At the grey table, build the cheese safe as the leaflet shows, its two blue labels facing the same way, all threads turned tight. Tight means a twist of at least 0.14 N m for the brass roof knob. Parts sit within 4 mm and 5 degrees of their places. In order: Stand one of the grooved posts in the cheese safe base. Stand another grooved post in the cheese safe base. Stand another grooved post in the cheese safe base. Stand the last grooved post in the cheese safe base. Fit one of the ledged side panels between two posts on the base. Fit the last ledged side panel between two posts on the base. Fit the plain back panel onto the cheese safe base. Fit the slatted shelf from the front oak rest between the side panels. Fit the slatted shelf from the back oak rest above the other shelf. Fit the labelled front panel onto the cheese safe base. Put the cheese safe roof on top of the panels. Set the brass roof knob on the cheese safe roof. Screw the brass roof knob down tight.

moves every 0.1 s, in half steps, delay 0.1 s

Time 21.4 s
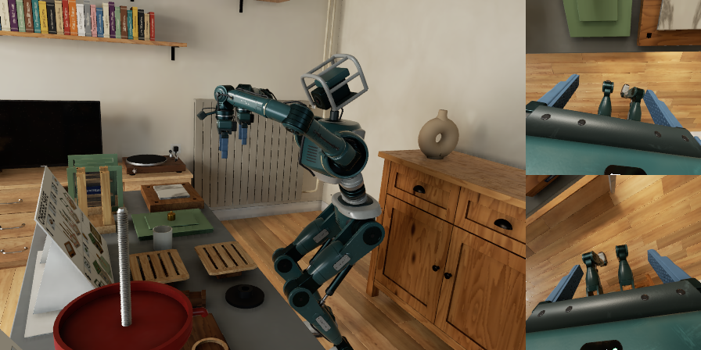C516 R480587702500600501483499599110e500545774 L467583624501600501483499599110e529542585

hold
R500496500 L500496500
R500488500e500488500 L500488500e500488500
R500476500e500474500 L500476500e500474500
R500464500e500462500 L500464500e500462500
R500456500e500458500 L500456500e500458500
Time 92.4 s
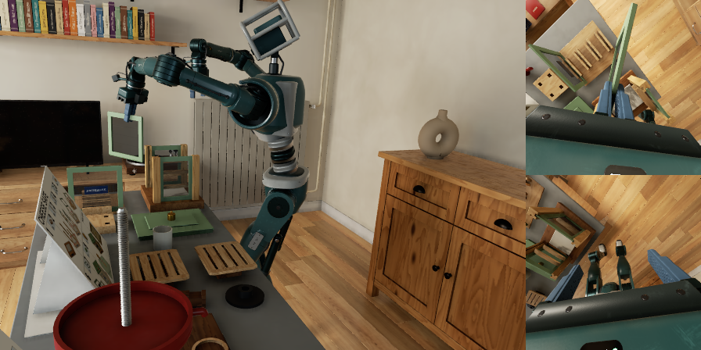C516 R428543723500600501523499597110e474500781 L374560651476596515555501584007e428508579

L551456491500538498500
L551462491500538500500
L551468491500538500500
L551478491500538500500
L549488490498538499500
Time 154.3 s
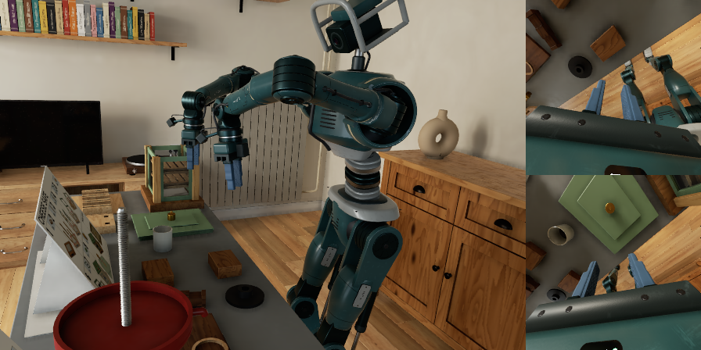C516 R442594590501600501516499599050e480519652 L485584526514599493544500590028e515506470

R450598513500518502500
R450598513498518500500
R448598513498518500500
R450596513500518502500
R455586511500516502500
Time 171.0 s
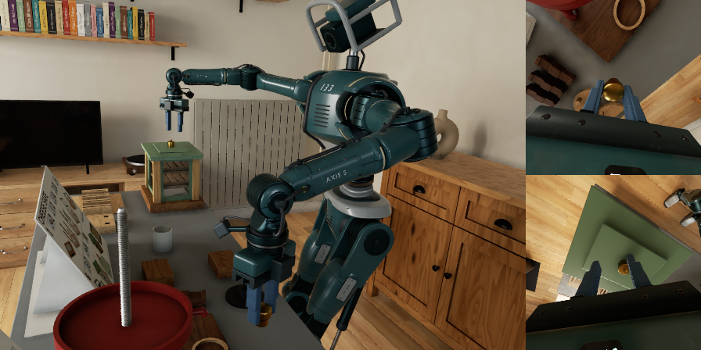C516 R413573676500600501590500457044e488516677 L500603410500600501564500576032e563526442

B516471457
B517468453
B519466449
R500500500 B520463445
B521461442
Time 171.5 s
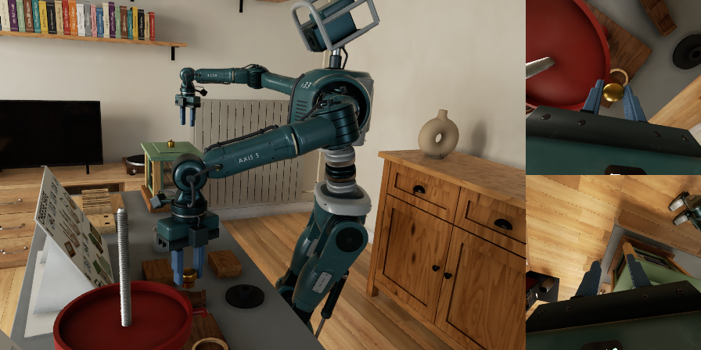C516 R421573718500600501581501442044e496516706 L460603442500600501577499564032e529526461

B521460441
B521460441
B521461442
B521461442
B520463444
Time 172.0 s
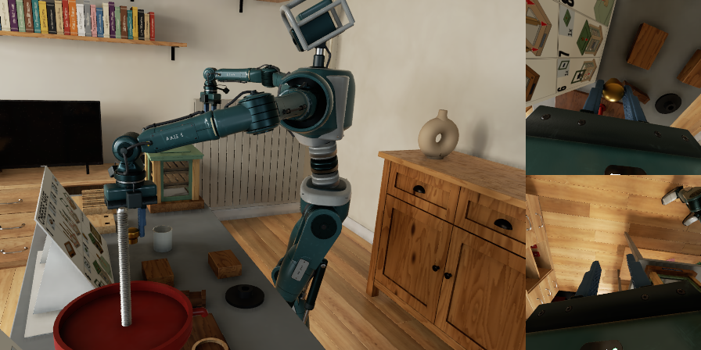C516 R442573767500600501567500426044e512516739 L420603488500600500589499546032e492526493

B519464447
B518467451
B516470456
B514474461
B512478467
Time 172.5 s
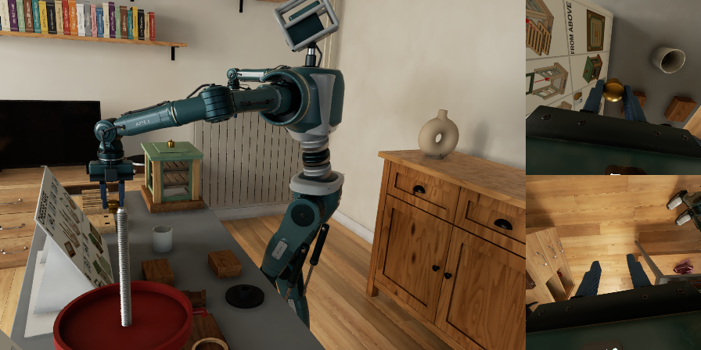C516 R466574803500600501553500415044e530516763 L397603532500600500595499530032e468526524

B510483473
B508487480
B505492487
B503496495
hold
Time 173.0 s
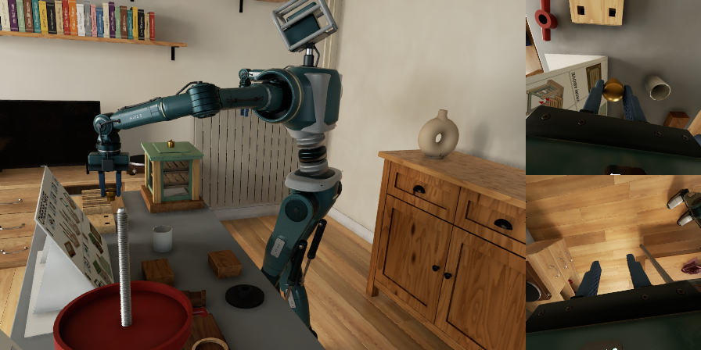C516 R476574815500600500547500412044e538516771 L390603549500600500597500523032e460526537

hold
hold
hold
L507486537500488500500
L515472577500476500500
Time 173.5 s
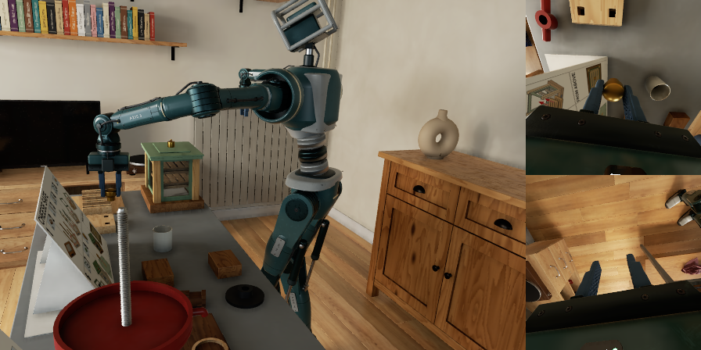C516 R476573814501600501547500412044e537516771 L390602551500600501596500527032e460526536

L519464600500470500500
L521462606500466500500
L521462608500466500500
L521462608502466500500
L521462608502464500500
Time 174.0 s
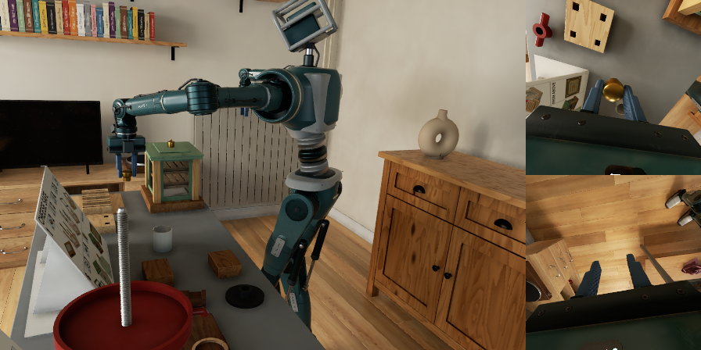C516 R476573814501600501547500412044e537516771 L395593579500600500584500554032e457524539

L521460608502464500500e466478536
L521460608500466498500
L521462608500466498500
L523464608502464500500
L523466608502464500500
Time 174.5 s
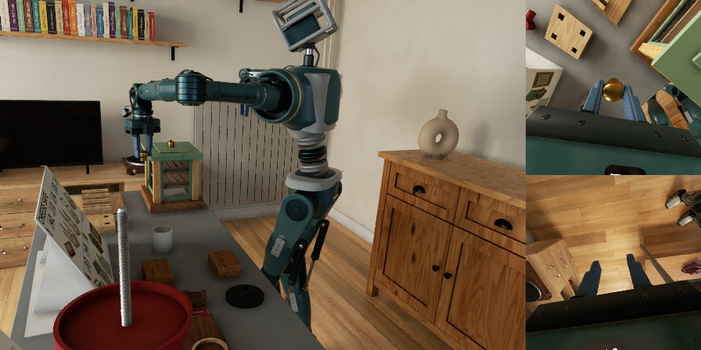C516 R476573815501600501547500412044e537516771 L401583607500600500563500577032e448519550

L522470610500464500500
L522474610500464500500e460474572
L522474610502464500500e464472577
L522472610502464500500e467474583
L522472610500464500500e472476585
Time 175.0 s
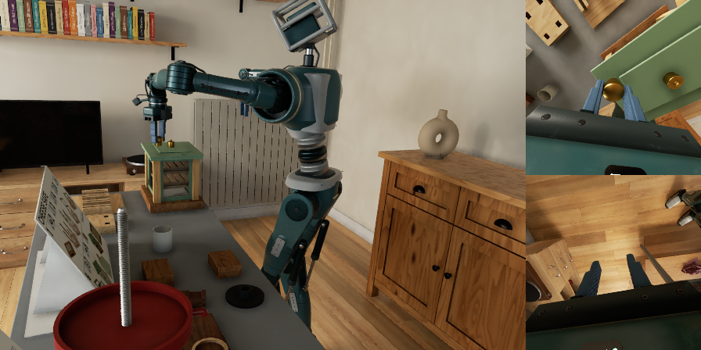C516 R476573815501600501547500412044e537516771 L406575636500600500535500594032e438513569

L521474608500466500500
L520478596502470500500
L518482580502474500500
L509488545500484502500
L502496516
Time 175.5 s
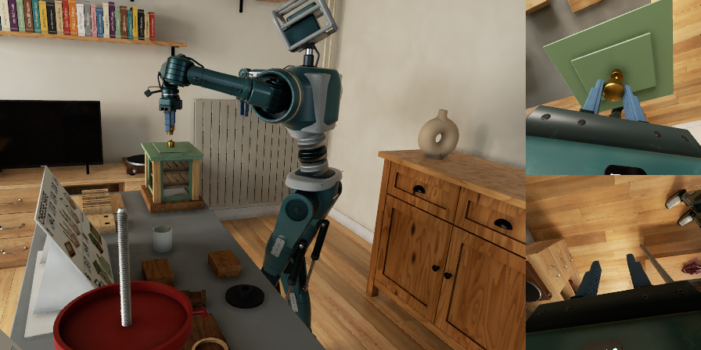C516 R476573815501600501547500412044e537516771 L411570658500600499511500599032e434509588

hold
L500500498502500500500
hold
L500502500
L500514500
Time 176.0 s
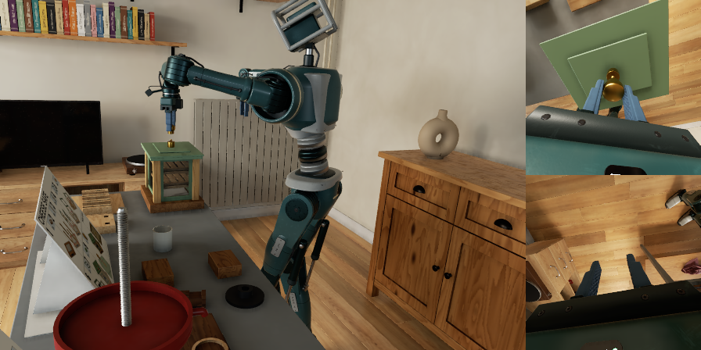C516 R476573815501600501547500412044e537516771 L411570659500600500511500599032e434510587

L500526500
L502528500
L502522500
L500516500
L500514500
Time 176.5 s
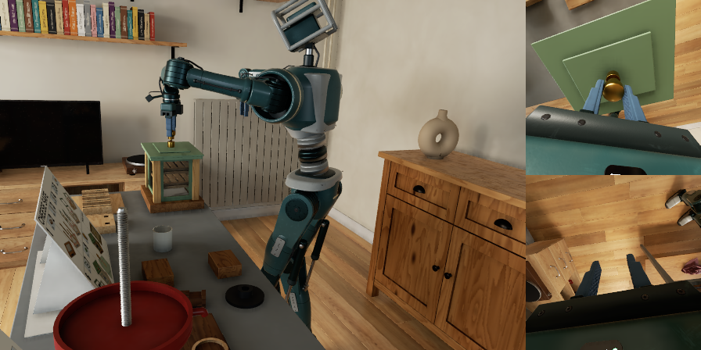C516 R476573815501600501547500412044e537516771 L411576659500600500511500599032e433512588

Le500496502
hold
L500502500
hold
L500502500500508500500
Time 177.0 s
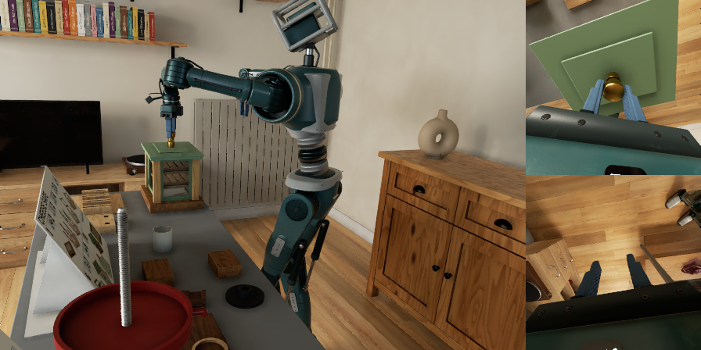C516 R476573814501600501547500412044e537516771 L411577658500600500511500599032e433512588

L500502500500546500500
L500502500500588500500
L500502500500612500500e500506498
L500502500500616500500
L500502500498616500500
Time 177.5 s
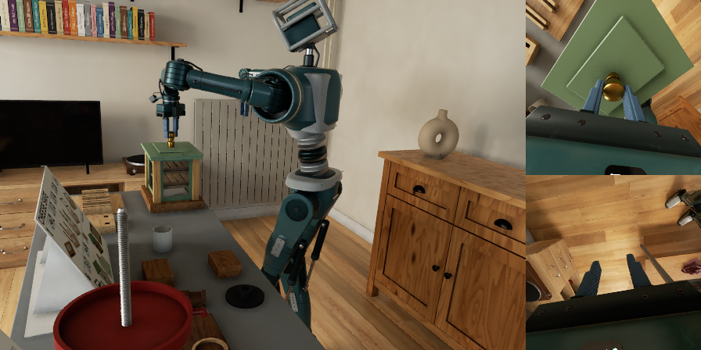C516 R476573815501600501547500412044e537516771 L411577658500600500575499566032e433513587

L500502500499616502500e498508500
L500502500500614502500
L500502500500614502500e500504498
L500502500499616502500
L500502500499616502500
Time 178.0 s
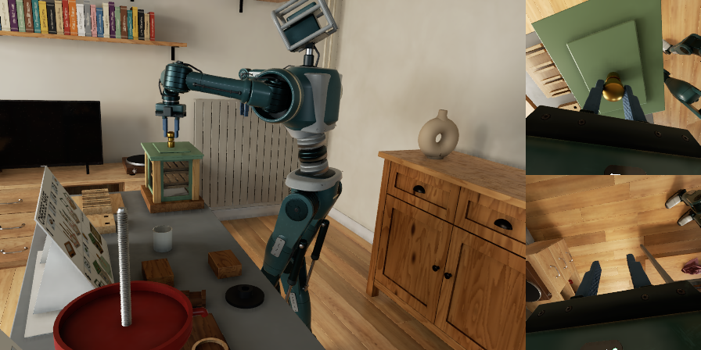C516 R476573814501600501547500412044e537516771 L411577658501600501595499469032e433515587

L500502500499616502500e500506498
L500504500500616502500
L500504500500616502500e500500500
L500504500500614502500
L500504500500614502500
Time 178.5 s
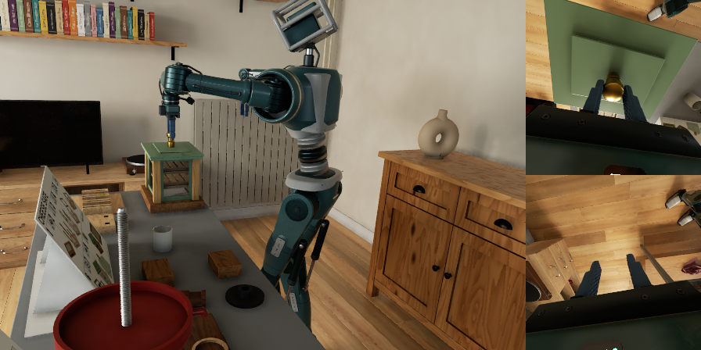C516 R476574815501600501547500412044e537516771 L411577658500600500521500402032e432516587

L500504500500616500500
L500504500500616500500e499504502
L500504500500616500500
L500504500500614500500
L500504500500608500500e500502500
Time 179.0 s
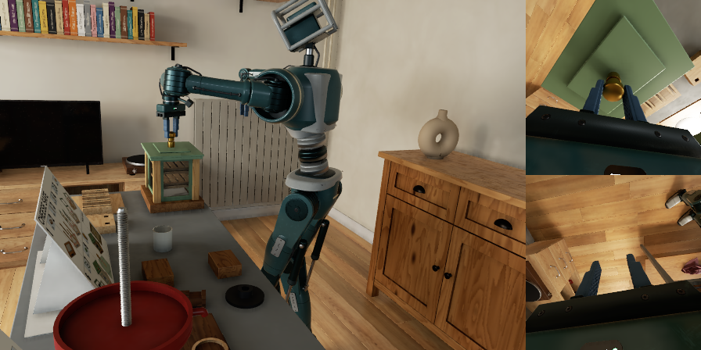C516 R476573814501600501547500412044e537516771 L411577658500600500426500433032e432518587

L500504500500570500500
hold
hold
hold
L500502500498500500510
L498502500498492500500
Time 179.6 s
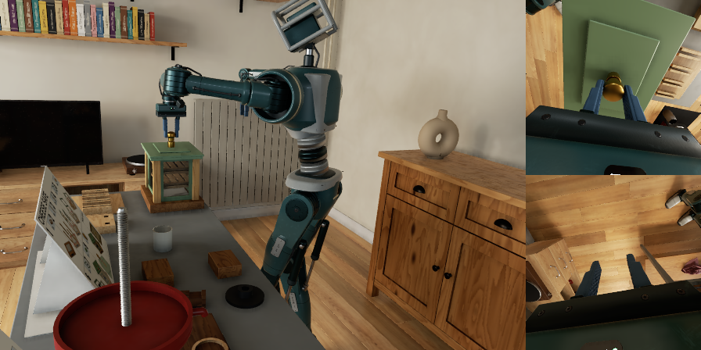C516 R476573814501600501547500412044e537516771 L411577658500600500409501459032e432518587

L498502500498454500500
L500500500500414500500
L500500500500394502500
L500500500500392502500e500490502
L500500500500392500500
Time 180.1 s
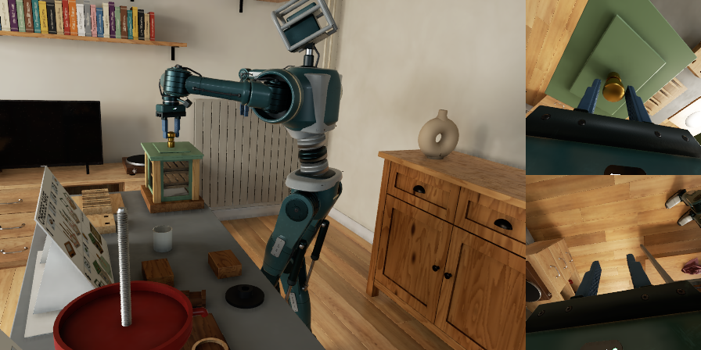C516 R476573815501600501547500412044e537516771 L411577658500600499448499414042e432518587

L500498500500392500500
L500500500500392500500
L500500500500392502500e500492502
L500500500500390502500
L500498500500390500500
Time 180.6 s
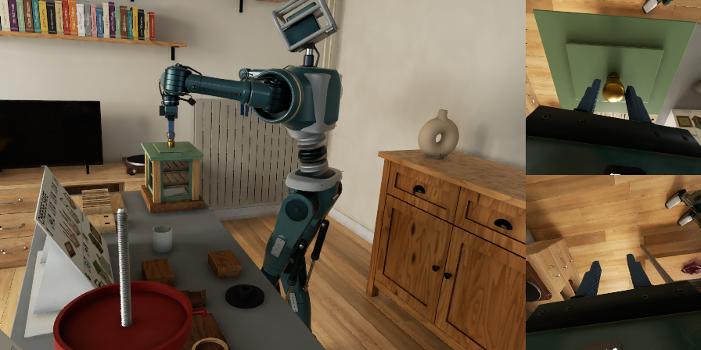C516 R476573814501600501547500412044e537516771 L411577658500600499543499410042e432516588

L500500500502392500500e500492502
L500500500502392500500
L500500500500390502500
L500500500500390500500
L500500500500392500500e501490504
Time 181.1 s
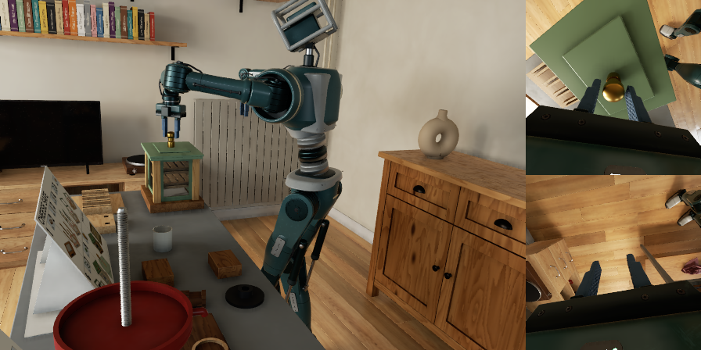C516 R476573815501600501547500412044e537516771 L411577658500600499599500486042e432515588

L500500500500392500500
L500500500500392500500
L500500500500390500500e501496498
L500500500500392502500
L500500500500392502500e502488500
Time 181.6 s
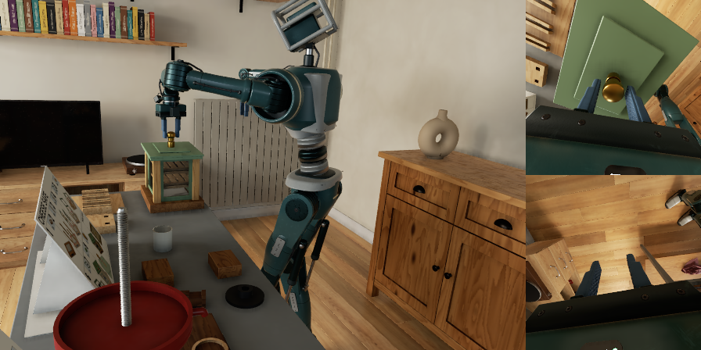C516 R476573815501600501547500412044e537516771 L411577658500600499566500575042e433513588

L500500500502392500500
L500500500502390500500
L500500498500390500500e501492504
L500500500500392500500
L500500500500392502500
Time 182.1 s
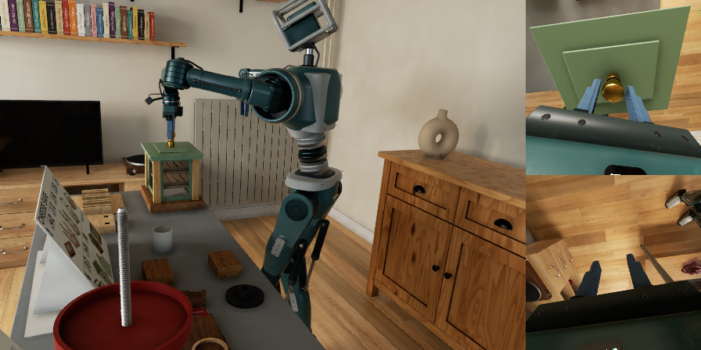C516 R476573814501600501547500412044e537516771 L411577658500600499474501597042e433511588

L500500500500392502500e502488501
L500500498500392502500
L500500500500392500500
L500500500502392500500e502490501
L500500500502398500460
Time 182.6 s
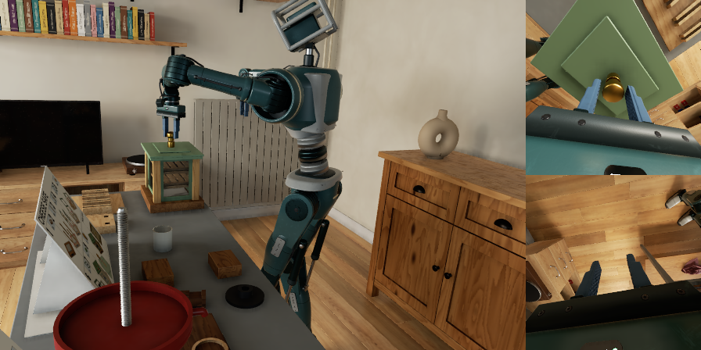C516 R476573815501600501547500412044e537516771 L411577658500600499405501532042e434509589

L500500500500434502460
L500500498500484500462
L498500499500542500500
L498500500500584500500e498506500
L500500500500604500500
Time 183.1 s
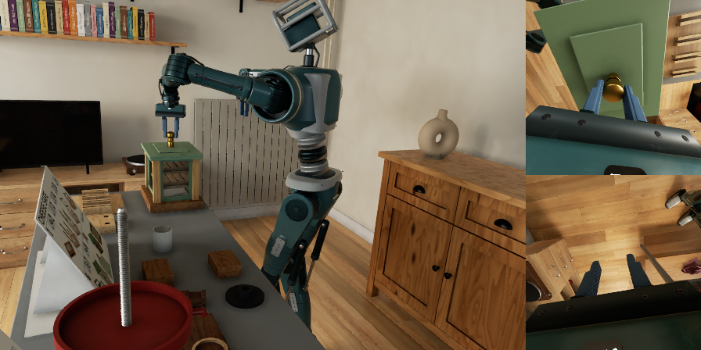C516 R476573815501600501547500412044e537516771 L411577658500600500401500515032e434509589

L500500500500608500500
L500500500498610500500e498508500
L500500500498610500500
L500500500498608499500
L500500500498608499500e500506498
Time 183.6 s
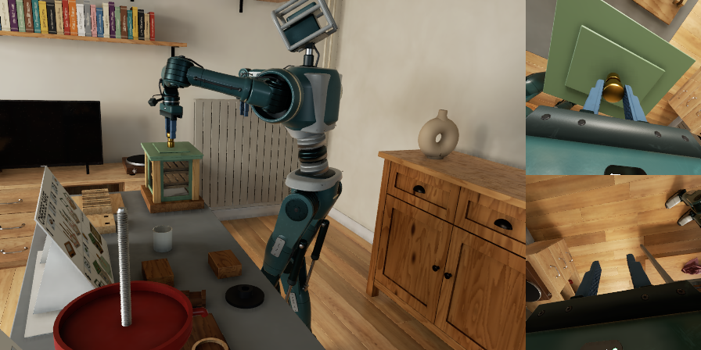C516 R476573815501600501547500412044e537516771 L411577658500600500457500590032e433512588

L500500500498608499500
L502500500498610499500
L502500500498610499500e500504500
L500500500498608500500
L500500500498608500500
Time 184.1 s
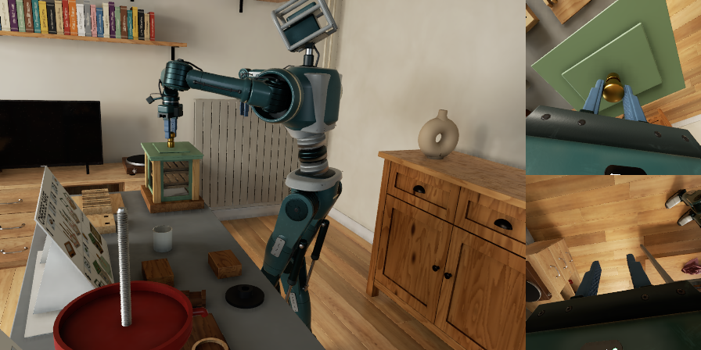C516 R476574814501600501547500412044e537516771 L411577658500600500552500586032e433513588

L500500498498610500500e499504502
L500500500498610500500
L500500500498610500500
L500500500498608500500e500504500
L500500498500608500500
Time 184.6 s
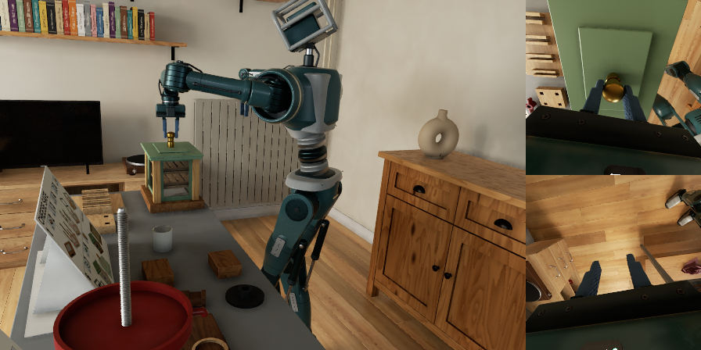C516 R476573815501600501547500412044e537516771 L411578658501600500600499504032e433515588

L500500500500608500500
L500500500500610500500e500504498
L500500500500610500500
L500500500500610500500
L500500500500608500500e500502500
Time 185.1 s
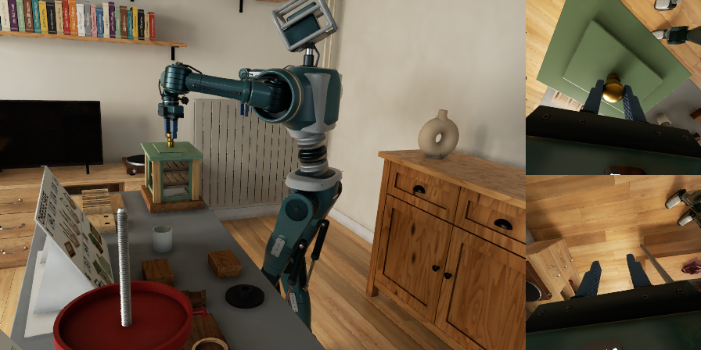C516 R476573815501600501547500412044e537516771 L411578658500600500558499419032e432517587

L500500500500608500500
L500500500500610500500
L500500500500610500500e499504502
L500500500500608500500
L500500500500608500500
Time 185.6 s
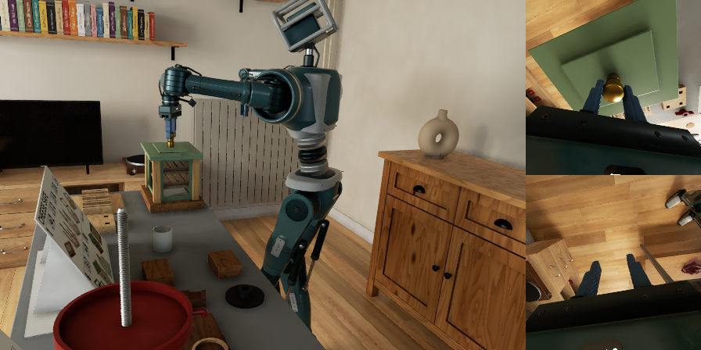C516 R476573814501600501547500412044e537516771 L411578658500600500464500407032e432518587

L500500500498610500500e500502500
L500500500498602500500
L500500500500564500500
L500500500500526500500
hold
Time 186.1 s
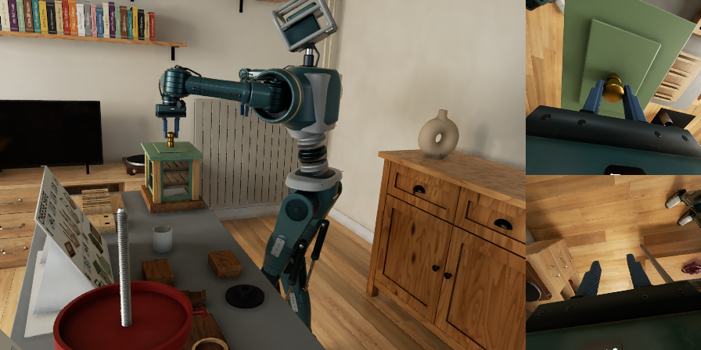C516 R476573815501600501547500412044e537516771 L411578658500600500409500458032e432519587

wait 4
L500500498
hold
hold
hold
L500498500500498500510
L498496500500492500500
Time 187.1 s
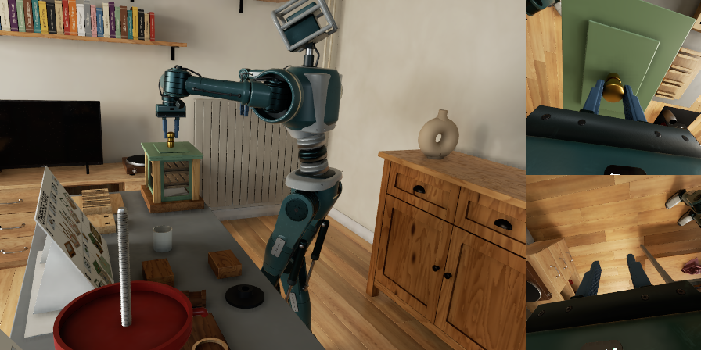C516 R476573815501600501547500412044e537516771 L411578658500600500409500459032e432519587

L499496502500456500500
L500498502500416500500e500492506
L500502500500394500500
L500500500500392500500
L500500498500392500500e500492502
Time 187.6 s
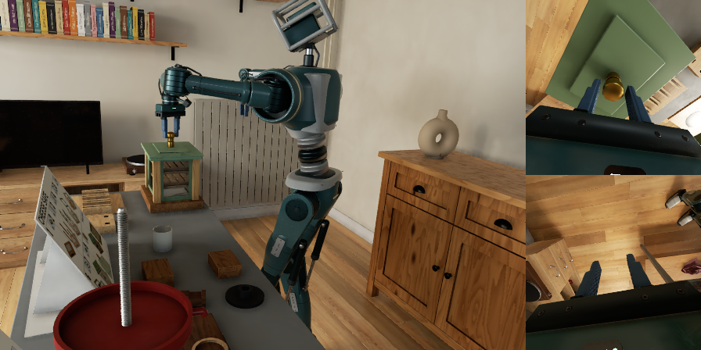C516 R476573815501600501547500412044e537516771 L411577658500600500448500414042e432518587

L500500500500392500500
L500500500500390500500
L502500500500392500500
L500500500498392500500e501488504
L500500500498392500500
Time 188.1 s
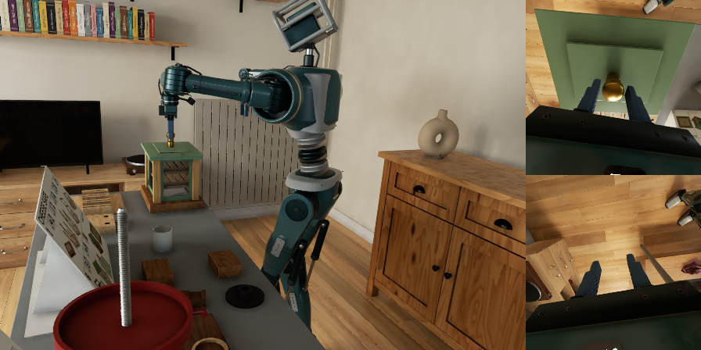C516 R476573815501600501547500412044e537516771 L411577658501600500543500410042e432516587

L500500500500390502500
L500500500500390502500
L500500500500392500500e501490504
L500500500500392500500
L498500500500390500500
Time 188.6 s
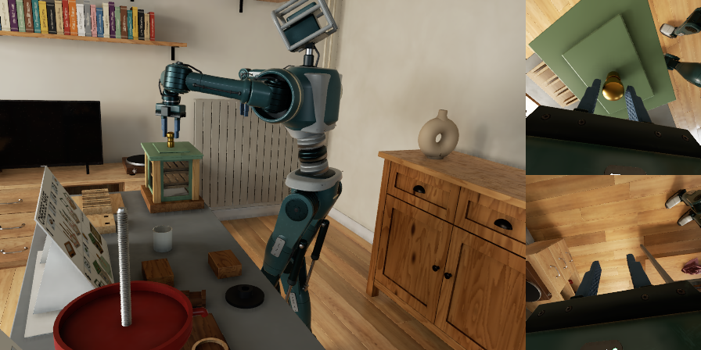C516 R476573814501600501547500412044e537516771 L411577658500600499599500486042e433514588

L500500500500390500500
L500500500500392500500e502490500
L500500500500392502500
L500500500500392502500
L500500500500392500500e502492500
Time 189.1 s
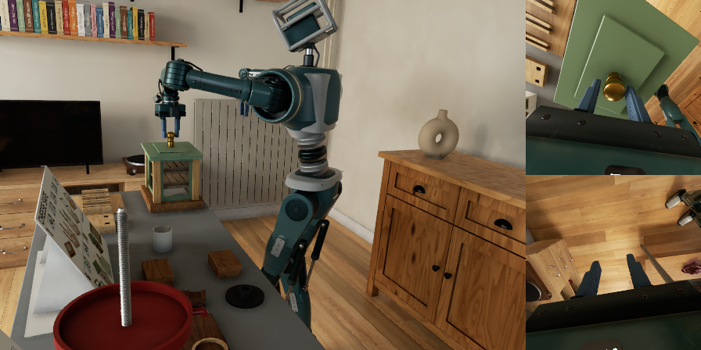C516 R476573815501600501547500412044e537516771 L411577658500600499559501581042e433513588

L500500500500392500500
L500500500500392500500
L500500500500390502500e502490500
L500500498500390502500
L500498500500392502500
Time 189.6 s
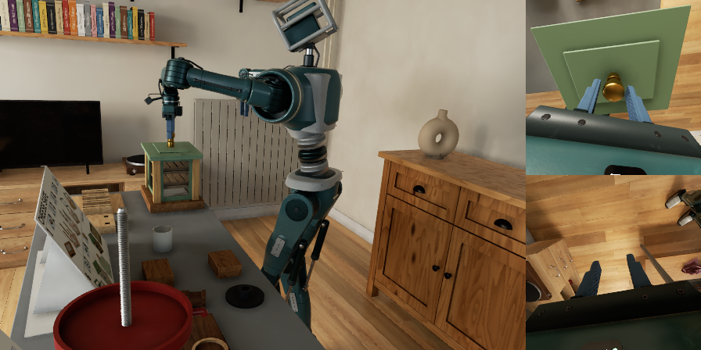C516 R476573815501600501547500412044e537516771 L411577658500600499474501597042e433511588

L500500500502392500500e502488501
L500500500502390500500
L500500500500390500500
L500500500500392500500
L500500500500400502460e502490501
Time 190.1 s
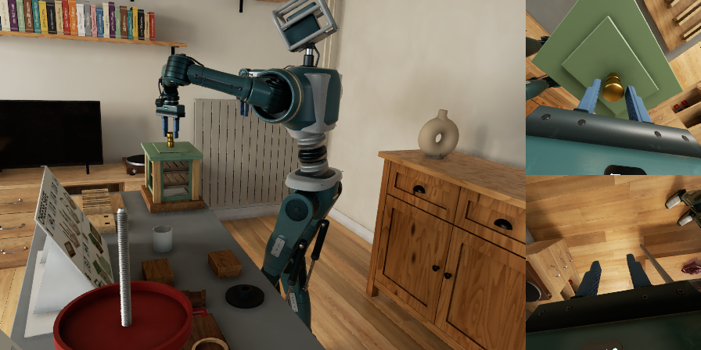C516 R476573815501600501547500412044e537516771 L411577658501600499405501532042e434509589

L500500500500436502460
L502500500500482500462
L500500500500540500500
L500500500500584500500
L500500500500606498500e498506500
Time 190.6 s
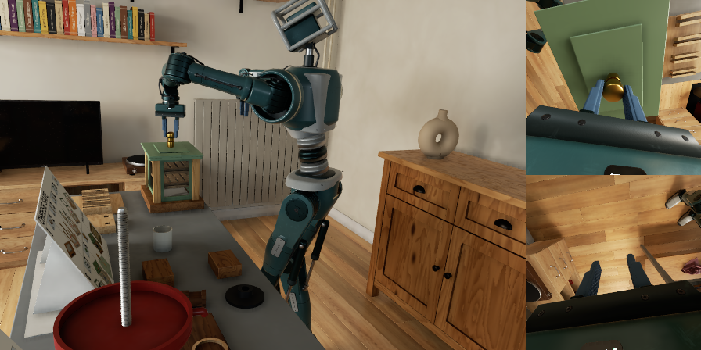C516 R476573815501600501547500412044e537516771 L411577658500600500401500515032e434509588

L500500500500608498500
L502500500500608498500
L502500500498610499500
L502500500498610499500e499506502
L500500500498608499500
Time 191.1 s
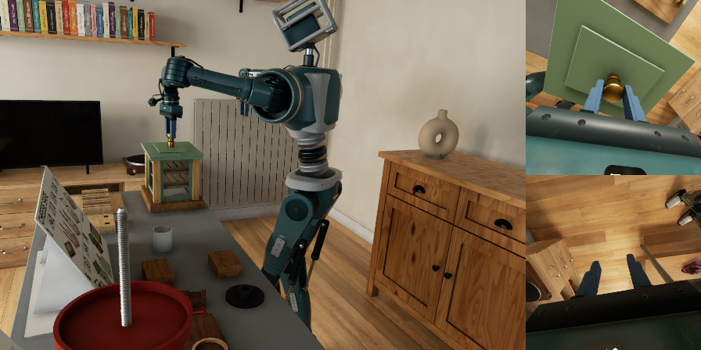C516 R476573814501600501547500412044e537516771 L411577658500600500467500594032e433511588

L500500500498608499500
L500500500498608499500e499506502
L501500498498610499500
L502500500498610500500
L500500498498608500500e500504500
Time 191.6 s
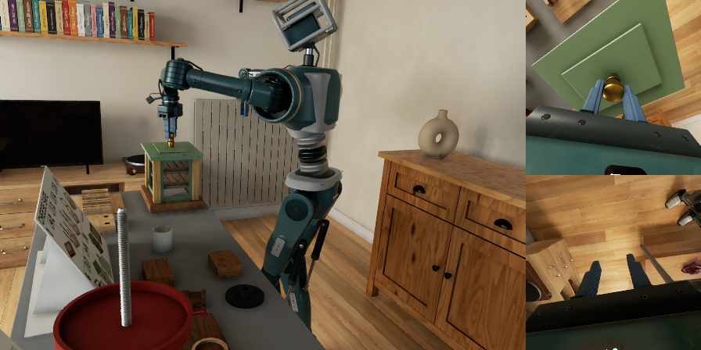C516 R476573815501600501547500412044e537516771 L411577658501600500552499585032e433514587

L500500500498608500500
L500500500498610500500
L500500500498610500500e500502500
L500500498500608500500
L500500500500610500500
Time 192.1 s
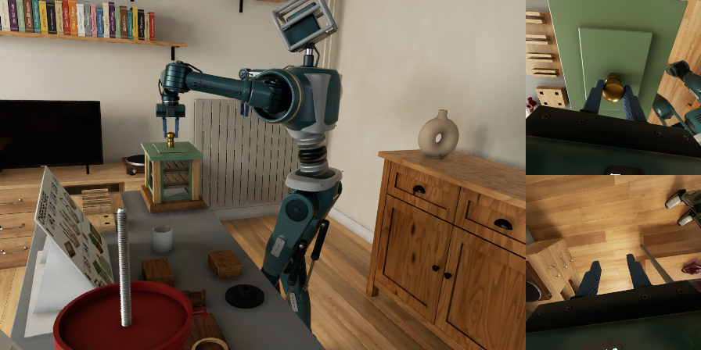C516 R476573815501600501547500412044e537516771 L411577658501600499600499504032e433515588

L500500500500608500500e499504502
L498500500500608500500
L500500500500610500500
L500500500500610500500e500506498
L500500500500608500500
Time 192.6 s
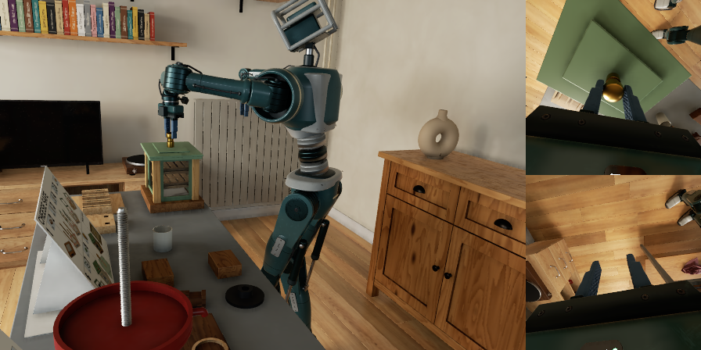C516 R476573815501600501547500412044e537516771 L411577658500600499558499419032e432517587

L500500500500608500500
L500500500500608500500e500500500
L498500500500610498500
L498500500500610498500
L498500500500610500500
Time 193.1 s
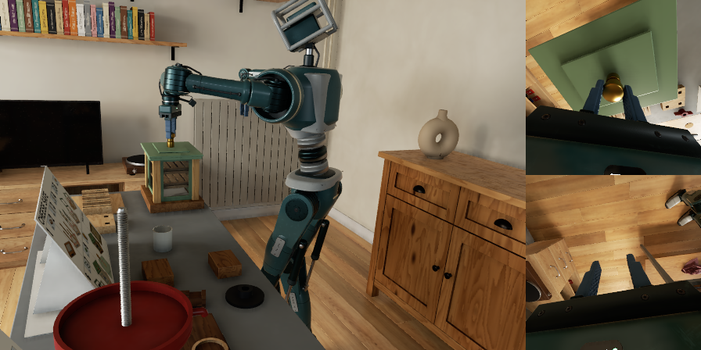C516 R476573814501600501547500412044e537516771 L411577658501600499464500407032e432518587

L500500500500608500500e500500500
L500500500500602500500
L500500502500566500500
hold
hold
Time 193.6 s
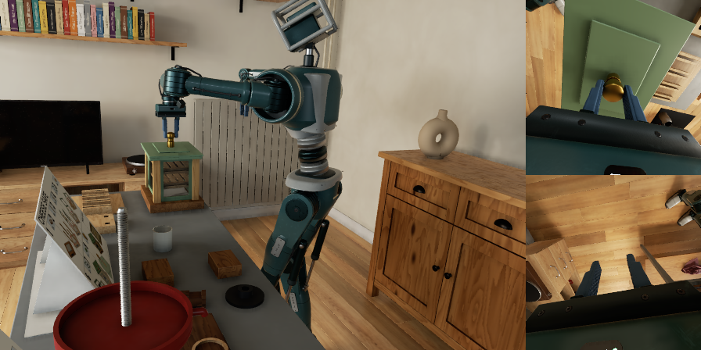C516 R476573815501600501547500412044e537516771 L411577658500600499409500459032e432519587

hold
L499500502500500500510
L499502502502492500500
L499502502502456500500
L500500500500416500500e500492502
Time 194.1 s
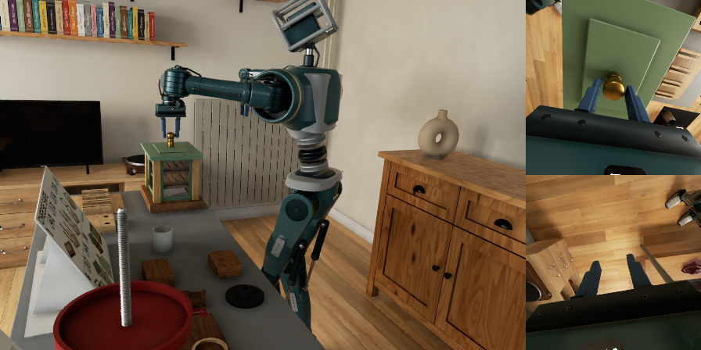C516 R476573815501600501547500412044e537516771 L411578659501600500411500454042e432519587

L500500500500394500500
L500500500500392500500
L500500498500392500500e500496500
L500500498500392500500
L500500500500390500500
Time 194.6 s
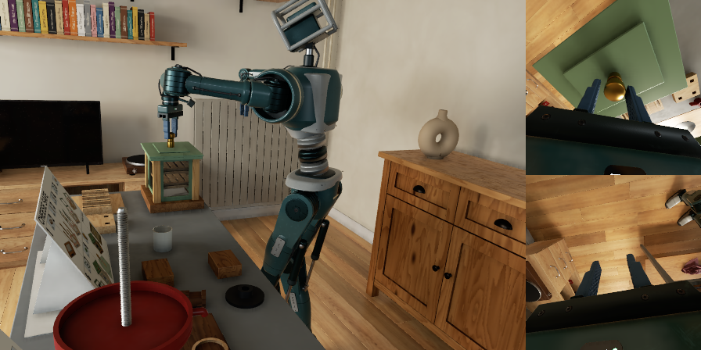C516 R476573815501600501547500412044e537516771 L410578658501600500485500401042e432517587

L500500500500390500500e500494502
L500500500500392500500
L500498500500392500500e501488504
L500500500500392500500
L500500500500392500500
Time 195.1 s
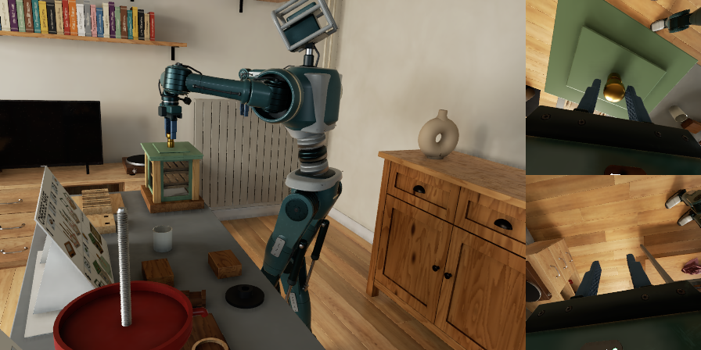C516 R476573815501600501547500412044e537516771 L410578658500600500574500433042e432516587

L500500500500392500500
L500500500500392500500e500492502
L500500500500390500500
L500500500500390500500
L500500500500392500500e502492500
